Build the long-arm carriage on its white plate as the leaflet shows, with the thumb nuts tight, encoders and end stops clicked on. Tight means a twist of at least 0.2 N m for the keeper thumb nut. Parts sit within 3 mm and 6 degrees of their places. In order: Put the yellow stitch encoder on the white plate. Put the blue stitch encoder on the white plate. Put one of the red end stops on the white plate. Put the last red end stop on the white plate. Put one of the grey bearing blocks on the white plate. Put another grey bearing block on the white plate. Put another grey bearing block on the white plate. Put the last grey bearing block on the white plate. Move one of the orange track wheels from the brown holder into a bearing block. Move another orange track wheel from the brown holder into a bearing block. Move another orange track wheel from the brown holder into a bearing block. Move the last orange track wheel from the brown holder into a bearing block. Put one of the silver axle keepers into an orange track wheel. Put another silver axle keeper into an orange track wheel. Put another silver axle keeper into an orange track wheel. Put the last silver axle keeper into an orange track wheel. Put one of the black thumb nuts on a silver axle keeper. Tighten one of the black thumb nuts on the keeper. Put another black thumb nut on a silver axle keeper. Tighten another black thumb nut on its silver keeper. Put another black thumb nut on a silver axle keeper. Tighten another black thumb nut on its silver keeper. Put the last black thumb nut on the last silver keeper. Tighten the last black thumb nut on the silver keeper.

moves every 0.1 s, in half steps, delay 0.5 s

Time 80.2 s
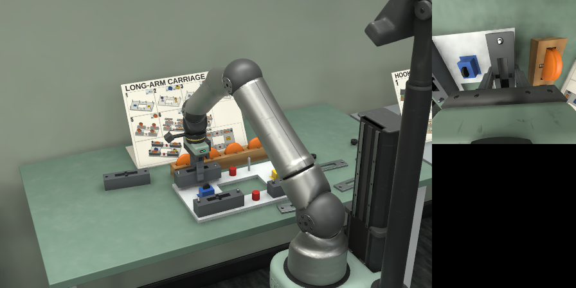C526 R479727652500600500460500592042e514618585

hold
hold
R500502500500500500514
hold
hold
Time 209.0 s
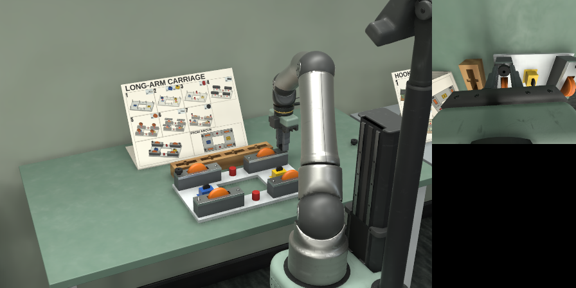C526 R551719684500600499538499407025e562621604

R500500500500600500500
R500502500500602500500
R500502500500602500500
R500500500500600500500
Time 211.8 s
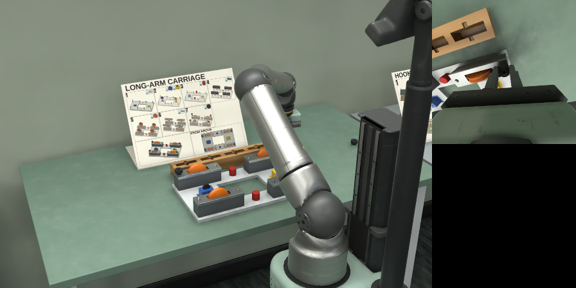C526 R551719684501600500598499522023e521631604

hold
hold
R498502499500502500514
R498502499500502500512
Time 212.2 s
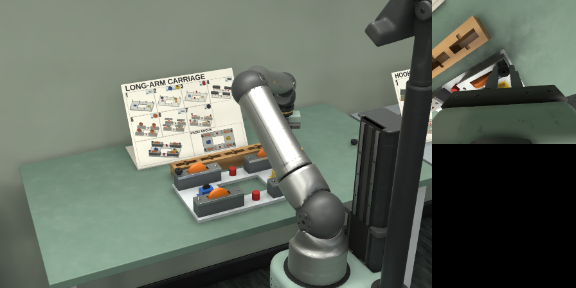C526 R551719684501600500600499494024e519633604

hold
R501500498
R501500498500478500500
R500500500500436500500
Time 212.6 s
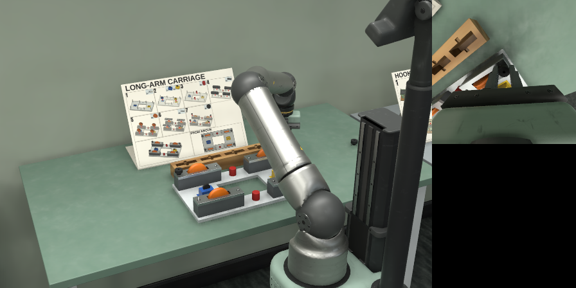C526 R551719684501600499600499490023e519634604

R502500501500408500500
R502500501500400500500
R501498498500398500500
R500500500500398500500
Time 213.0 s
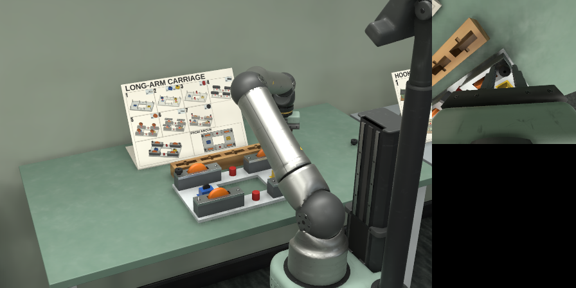C526 R551719684501600499600499492035e519633604

R500500500499400502500e538478498
R500500500499400502500
R502498501500422500500
R500500500500464500500
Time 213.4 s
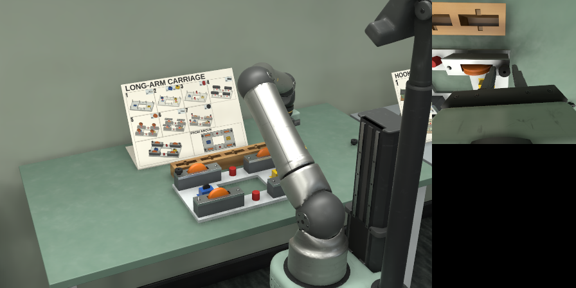C526 R551719684501600500582499558035e523630603

hold
R500500500500500500500
R500500500500500500465
R500500500
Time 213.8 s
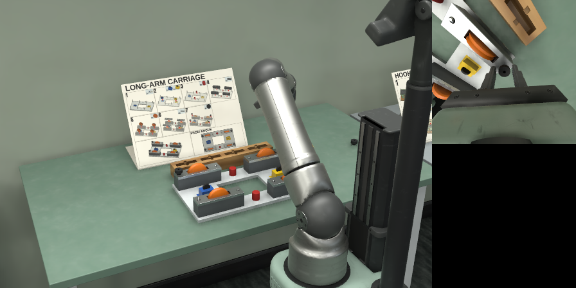C526 R551719684500600500519500598035e531625603

hold
hold
hold
hold
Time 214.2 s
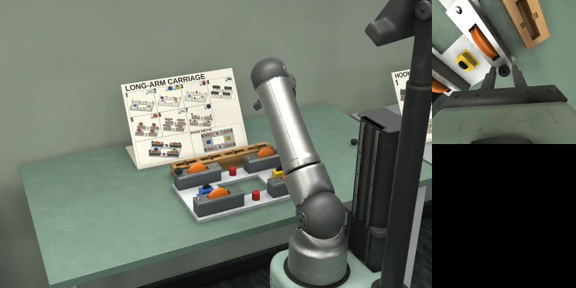C526 R551719684500600500510500599033e532625603

R500500500500538500500
R498500499500568500500
R498500499500550500500
R501500498500520500500
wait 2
R501500498500502500515
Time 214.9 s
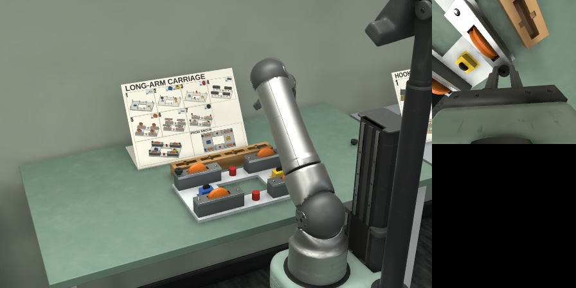C526 R551719684500600500521500598023e531625603

R501500498500502500514
hold
hold
R503496499
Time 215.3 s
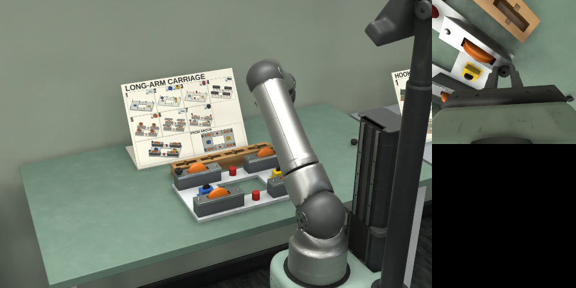C526 R551719684500600500542499591025e529626603

R510472497500496500500
R523452496500488500500
R549462491500478500500
R570484487498470499504
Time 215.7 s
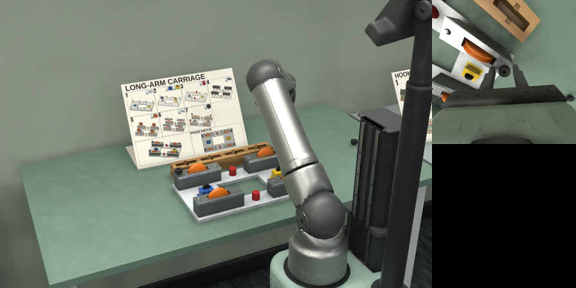C526 R551719684500600500542500591039e529626603

R581496485498466499500
R584502484500464500500
R582504483500464500500
R582506483500466500500
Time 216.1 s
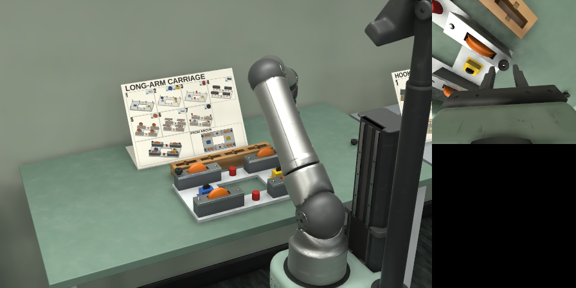C526 R553713684500600501538499592039e531623601

R582508483500466500500
R581510485500466500500
R581510485500466500500
R581510485500464500500
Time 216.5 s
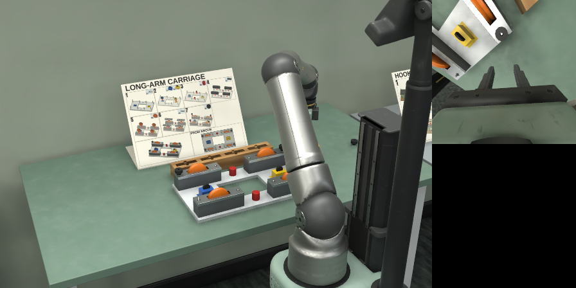C526 R570711680501600500514500599043e540620601

R582512483500464500500
R581514485500466500500
R581514485500466500500
R581516485500466500500
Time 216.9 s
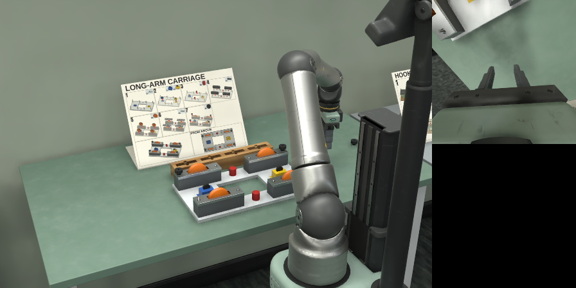C526 R589713677500600500487500599043e550619602

R581516485500466500500
R579518484500466500500
R580520482500466500500
R578524483500466500500
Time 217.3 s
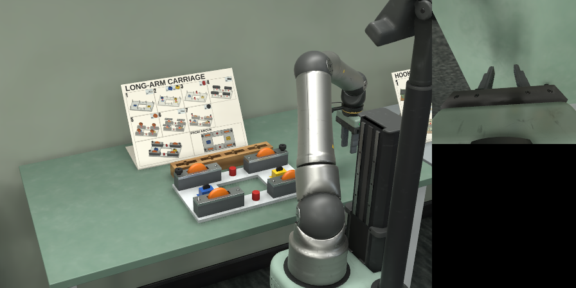C526 R607716673500600500460500592043e562621604

R567528488500468500500
R554528489501474498500e530526510
R531516493501486498500e512516509
R509504499
